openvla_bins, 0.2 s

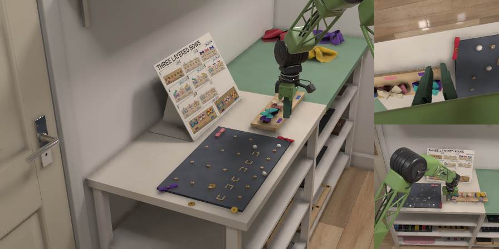R 352 -27 1902, 3 89 46, -37 43 -82, 18. Base. Camera 910, -3 -89 -45

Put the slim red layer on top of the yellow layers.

125 147 109 128 152 139 44 128 128 128
